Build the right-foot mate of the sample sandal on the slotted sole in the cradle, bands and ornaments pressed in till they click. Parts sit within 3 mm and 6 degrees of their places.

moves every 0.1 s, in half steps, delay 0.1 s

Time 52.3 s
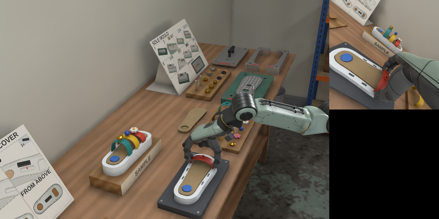C529 R524700520499600500410499543077t520510649i530605650m508605649r486551568e635665530

R500520500
R502526500500500498500
R502526502t502517499m500493500r500501500
R502522502t501517500m500492500
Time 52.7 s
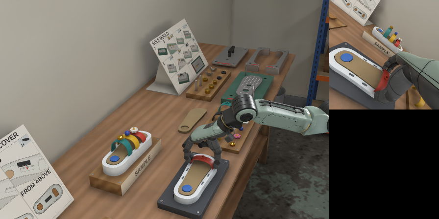C529 R524701520498600500410499543077t519509648i530605650m508605649r486551568e635665530

R502512502
R502502500
R502502500
hold
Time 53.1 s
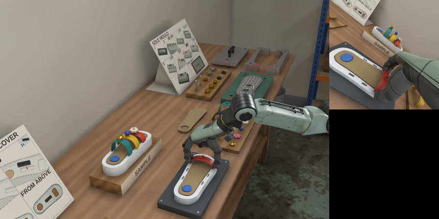C529 R524700520500600500410500544077t520509649i530605650m508605650r486551568e635665530

hold
R500502502t500508500i500496500m500496500
Rt500499500i500499500m500499500
R500500500i500501500m500501500
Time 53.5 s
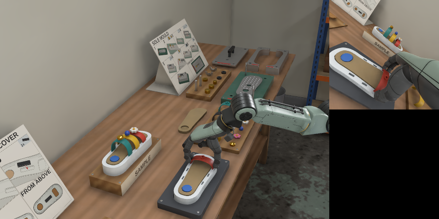C529 R524700520500600500410500543077t520509649i531605650m508606650r486551568e635665530

R502500500t500499500
R502498500i500501500m500501500
R500492502t500499500i500501500m500501500
R500476504t500495500i500505500m500505500r500500501
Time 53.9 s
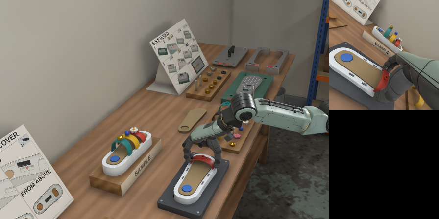C529 R524699520500600500410500543081t520507649i531607650m508607650r486551568e635665530

R502458510t500491500i500508500m500508500r500498505
R507450532t500490500i500508500m500509500r500499506
R513452558m500505500r500499506
R518470580m500501500r500499506
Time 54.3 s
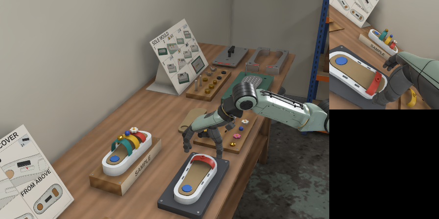C529 R526690527499600500410499543100t520497649i531616650m508617650r486550574e634665532

R520492592r500498505
R522506596r500499504
R522510596500498500500
R520512594
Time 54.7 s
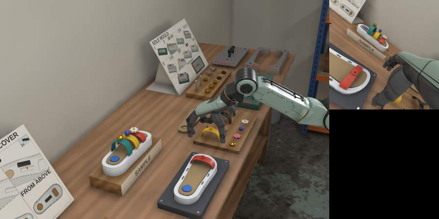C529 R530689548499600499410500543101t520496649i531616650m508616650r486548579e639667538

R520512594
R520512590502500500500
R520516582
R515518564
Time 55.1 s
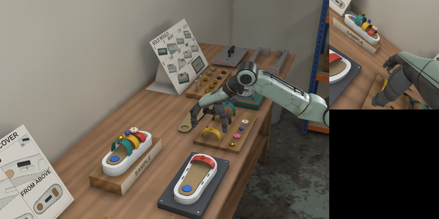C529 R535692568499600499409500542101t520496649i531616650m508616650r486549579e642667542

R511518544
R504510522
hold
hold
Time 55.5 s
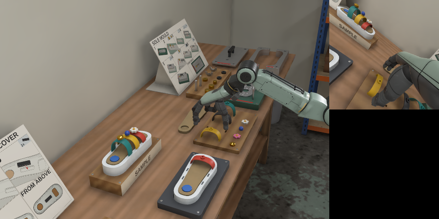C529 R536695574499600500409500542101t520496649i531616650m508616650r486549579e643668543

hold
R500518498t500501500i500498500m500499500
R500536498t500505500i500494500m500495500
R500546498
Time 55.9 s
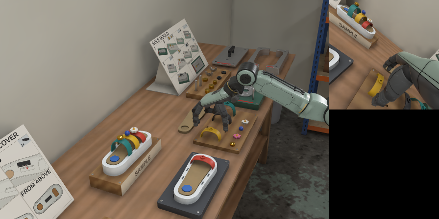C529 R536699574500600500409500542097t520498649i531614650m508614650r486549579e645668543

R500546498t500504500i500495500m500495500
R500538500t500504500i500494500m500495500
R500526500t500504500i500494500m500495500
R500514500t500504500i500494500m500495500
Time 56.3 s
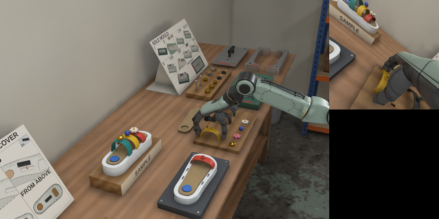C529 R536707573500600500409500542084t520504649i531606650m508608650r486549579e647668543

Rt500504500i500495500m500495500
Rt500504500i500494500m500495500
Rt500504500i500495500m500495500
Rt500499500i500500501m500495500
Rt500505500i500497500m500498499
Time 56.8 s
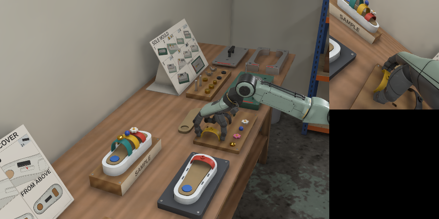C529 R536708573499600500409500542076t520506649i531602650m508602650r486549579e647668542

Rt500512500i500494500m500496499r500500497
Rt500517500i499492500m500494499r500500496
R502498500i499492500
R500490500t501516499i499491499m500492499r500500497
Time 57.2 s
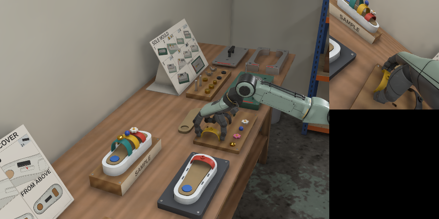C529 R536708573499600500409500542074t520508649i531601650m508602650r486549576e647668542

R500478500r500500497
R500460500r500500497
R500444498r500501497
R496426484r500501497
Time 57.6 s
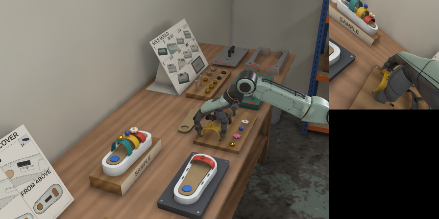C529 R536701573499600500409499542074t520508649i531601650m508601650r486549573e645668543

R489422462500500498500
R481442434r500501497
R474468409
R472486395
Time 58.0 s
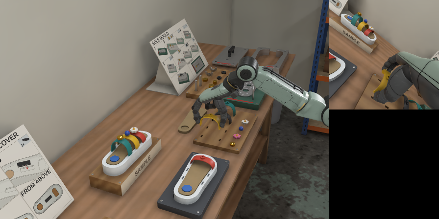C529 R533687563500600500410499543074t520508649i531601650m508601650r486550569e639667541

R472494393r500501499
R472500395
R472500395
R472498395498500502500
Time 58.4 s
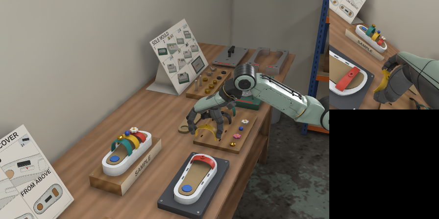C529 R527686539500600501410500543074t520508649i531601650m508601650r486551568e633665534

R472500395
R474510401
R476522411500500500500
R485536440
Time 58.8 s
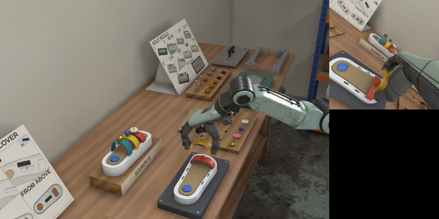C529 R521688516499600501410499543074t520508649i531601650m508601650r486551568e627662526

R491540470
R498526490
hold
hold
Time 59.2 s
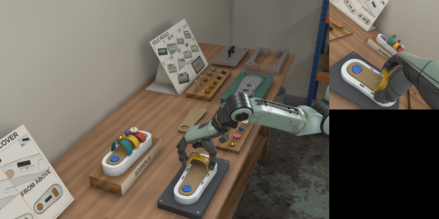C529 R519694510500600501410499543074t520508649i531601650m508601650r486551568e627662525

hold
R498514502
R496526502500502500500
R498524502
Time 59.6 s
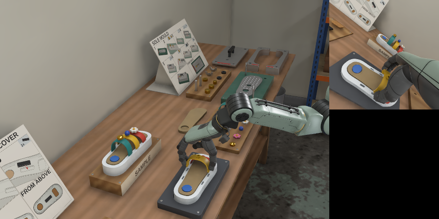C529 R519696510499600500410499543074t520508649i531601650m508601650r486551568e628662525

R500514500
R502512500
R502512500
R500508500
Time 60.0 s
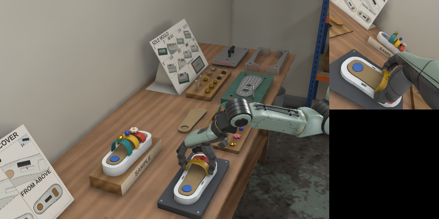C529 R519700510499600500410499544074t520508649i531601650m508601650r486551568e628662525

hold
hold
R500508500
R500514500
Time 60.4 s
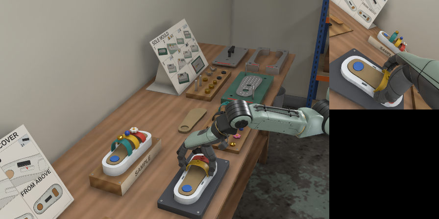C529 R519700510499600500410499544074t520507648i531600650m508601649r486551568e628662525

R500520502
R500526502
hold
hold
